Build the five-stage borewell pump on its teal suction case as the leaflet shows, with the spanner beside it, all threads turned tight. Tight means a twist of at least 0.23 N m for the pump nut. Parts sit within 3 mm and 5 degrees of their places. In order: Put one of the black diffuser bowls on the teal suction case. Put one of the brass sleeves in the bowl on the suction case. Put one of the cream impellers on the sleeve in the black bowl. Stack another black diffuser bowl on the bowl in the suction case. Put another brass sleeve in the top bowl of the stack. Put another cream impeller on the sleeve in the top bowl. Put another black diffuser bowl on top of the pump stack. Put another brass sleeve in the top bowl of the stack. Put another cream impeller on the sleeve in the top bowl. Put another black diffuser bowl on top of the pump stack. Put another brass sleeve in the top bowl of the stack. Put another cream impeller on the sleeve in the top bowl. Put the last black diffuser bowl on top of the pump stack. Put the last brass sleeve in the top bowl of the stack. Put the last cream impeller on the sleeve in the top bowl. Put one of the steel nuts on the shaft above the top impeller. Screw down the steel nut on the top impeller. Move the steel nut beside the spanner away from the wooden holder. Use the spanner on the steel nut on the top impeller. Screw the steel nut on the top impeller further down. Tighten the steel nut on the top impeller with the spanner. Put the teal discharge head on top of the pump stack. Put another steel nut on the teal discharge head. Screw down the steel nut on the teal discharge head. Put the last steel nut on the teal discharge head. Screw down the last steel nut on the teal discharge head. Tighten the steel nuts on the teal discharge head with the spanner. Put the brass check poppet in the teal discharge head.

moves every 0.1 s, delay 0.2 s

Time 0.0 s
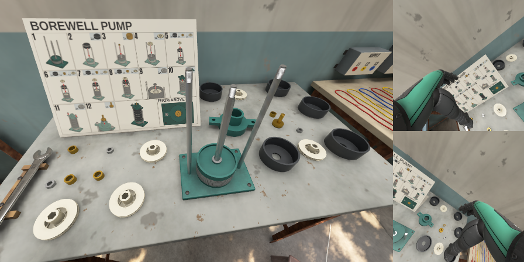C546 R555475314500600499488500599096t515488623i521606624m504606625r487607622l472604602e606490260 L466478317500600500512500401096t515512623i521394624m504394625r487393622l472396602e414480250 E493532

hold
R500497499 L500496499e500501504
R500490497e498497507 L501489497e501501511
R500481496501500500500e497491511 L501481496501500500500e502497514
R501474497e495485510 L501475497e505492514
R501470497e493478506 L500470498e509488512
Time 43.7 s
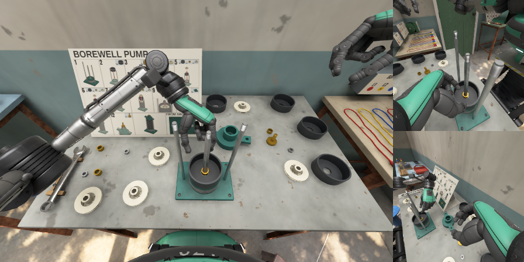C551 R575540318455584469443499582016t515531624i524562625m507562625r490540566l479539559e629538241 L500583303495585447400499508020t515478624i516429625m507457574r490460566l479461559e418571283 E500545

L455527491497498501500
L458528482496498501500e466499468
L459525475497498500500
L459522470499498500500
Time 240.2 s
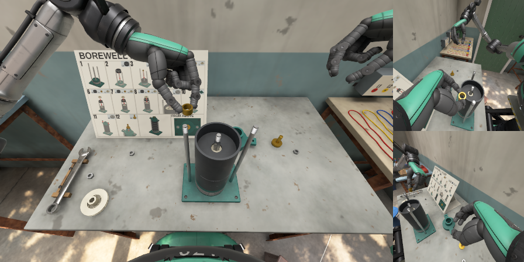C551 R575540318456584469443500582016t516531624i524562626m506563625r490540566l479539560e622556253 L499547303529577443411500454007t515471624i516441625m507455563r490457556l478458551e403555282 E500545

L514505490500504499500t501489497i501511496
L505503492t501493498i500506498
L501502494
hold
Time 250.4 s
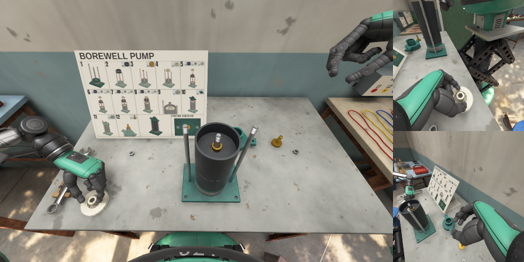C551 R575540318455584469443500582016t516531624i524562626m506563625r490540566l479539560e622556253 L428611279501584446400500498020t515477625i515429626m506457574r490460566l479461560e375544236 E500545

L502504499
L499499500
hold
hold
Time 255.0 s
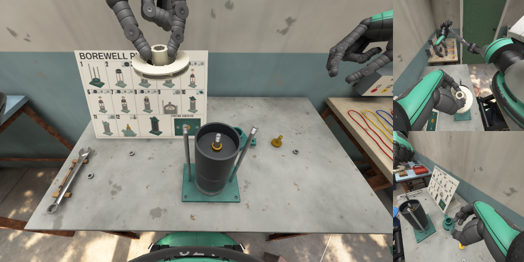C551 R575540318456584469443500582016t516531624i524562626m506563625r490540566l479539560e622556253 L492519297512583446403499476006t516468624i515438625m507455563r490457556l478459551e410540290 E500545

L529548500501497499500
L525547499
L521539498500498500500
L514528495
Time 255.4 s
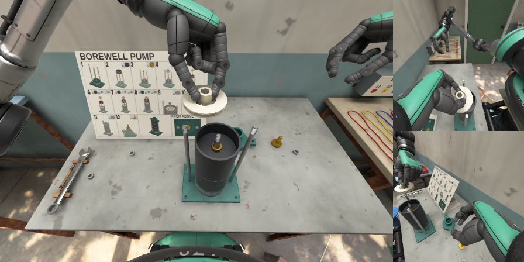C551 R575540319456584469443500582016t516531624i524562626m506563625r490540566l479539560e622556253 L507539298515584448404500471006t516468624i515438625m507455563r490457556l478459551e413548291 E500545

L508517494i503518493
L503508494t501483494i503516494
L500503495t501489497i502510497l500499500
L500501497t500491498i501508498
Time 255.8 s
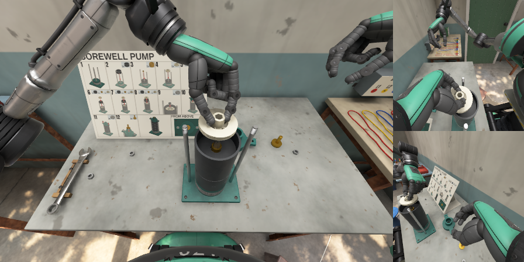C551 R575540319455584469443500582016t516531624i524562626m506563625r490540566l479539560e622556253 L511548296516584448405500470006t516468624i515438625m507455563r490457556l478459551e414552290 E500545

L500501498
hold
hold
hold
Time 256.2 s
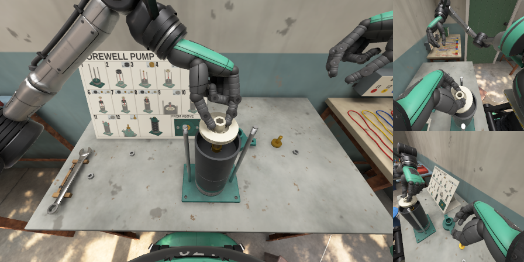C551 R575540319455584469443500582016t516531624i524562626m506563625r490540566l479539560e622556253 L511548295516584448405500470007t516468624i515437625m507455563r490457556l478458551e413553289 E500545

L500500499
L500502498
L501504496500501500500
L501504496
L501504497500501500500
L500504498500501500500
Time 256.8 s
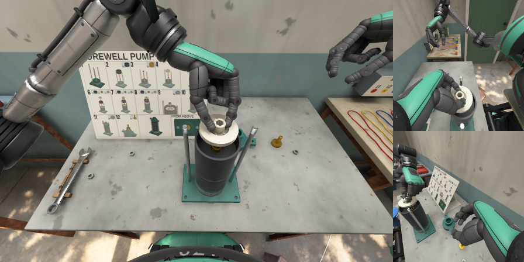C551 R575540319455584469443500582016t516531624i524562626m506563625r490540566l479539560e622556253 L512549294516584448404500470007t516468624i515437625m507455563r490457556l478458551e413554289 E500545

L500505498
L500505499
L500506500
L500505500
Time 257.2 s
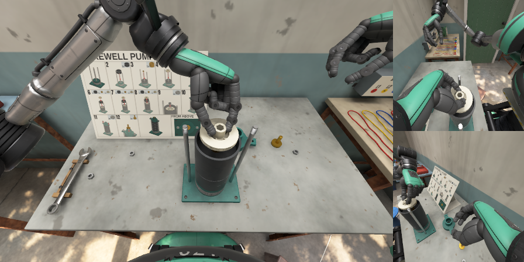C551 R575540319455584469443500582016t516531624i524562626m506563625r490540566l479539560e622556253 L512551293515584448404500472007t516468624i515437625m507455563r490457556l478458551e413555289 E500545

L500505500
L500505500
L499506500
L499505499
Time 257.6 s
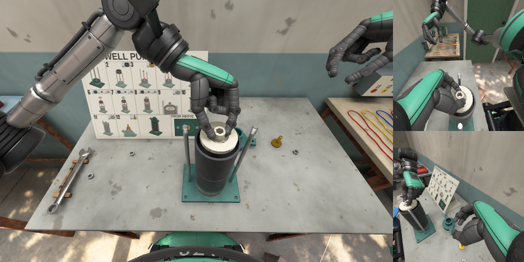C551 R575540319455584469443500582016t516531624i524562626m506563625r490540566l479539560e622556253 L512553293515584448404500472007t516468624i515437625m507455563r490457556l478458551e413556288 E500545

L500503499
hold
L500500500
hold
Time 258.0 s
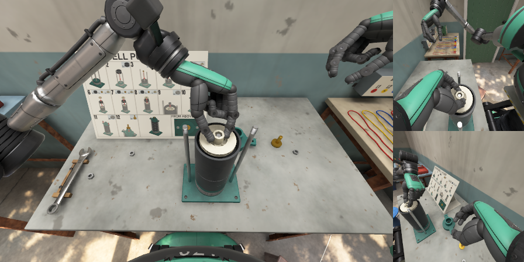C551 R575540319455584469443500582016t516531624i524562626m506563625r490540566l479539560e622556253 L512555293515584448404500472007t516468624i515437625m507455563r490457556l478458551e412557287 E500545

L500500500
L500504500
L500510500
L500510500
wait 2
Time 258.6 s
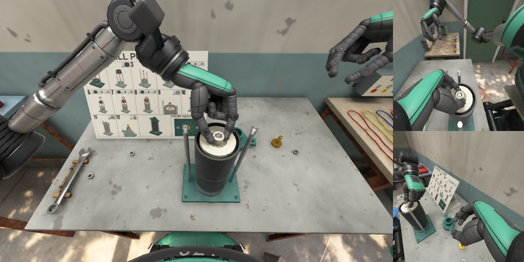C551 R575540319455584469443500582016t516531624i524562626m506563625r490540566l479539560e622556253 L512558293515584448404500472007t516468624i515437625m507455563r490457556l478458551e412558286 E500545

hold
Lt501494498i501506498
Lt500499500i500501500
Lt500501500i500499500
Lt500501500i500499500
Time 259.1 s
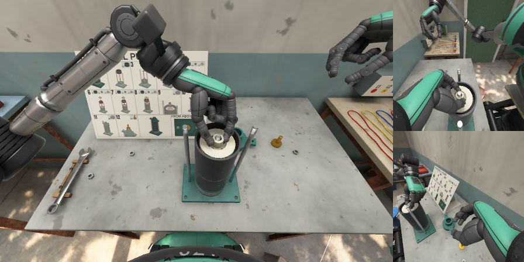C551 R575540319455584469443500582016t516531624i524562626m506563625r490540566l479539560e622556253 L512559293515584448404500472007t516469624i515437625m507455563r490457556l478458551e412558286 E500545

Lt500502500i500498500
Lt500502500i500498500
Lt500505500i500496500m500500502r500501502l500501501
Lm500501506r501503504l501502504
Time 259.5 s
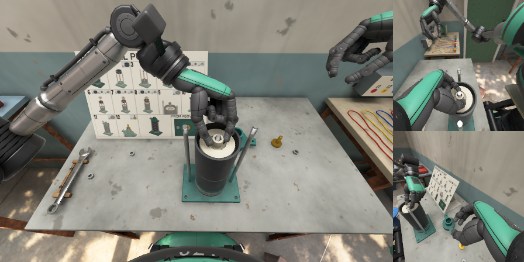C551 R575540319455584469443500582016t516531624i524562626m506563625r490540566l479539560e622556253 L512559293515584448404500472011t515471624i515435625m507455563r490457556l478458551e411558286 E500545

Lr500501505
Lm500500506r500501503l501502505
Lm500500502r500500502l500500503
Lm500500502r500500502l500500503
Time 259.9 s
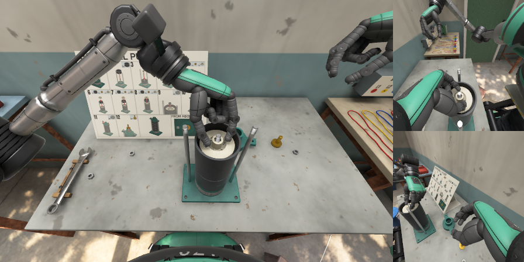C551 R575540319455584469443500582016t516531624i524562626m506563625r490540566l479539560e622556253 L512559293515584448404500472016t515475624i515431625m507457568r490459560l478460555e412558286 E500545

Lm500500502r500500502
Lr500500502
Lm500500502r500500502l501500501
Rt499499500i499501500 Lm499500502r500500502
Rt499493502i499509502m500495496 Lr500500502l500501501
Rt499479503i497524503m499483482 Lm500500502l500501501
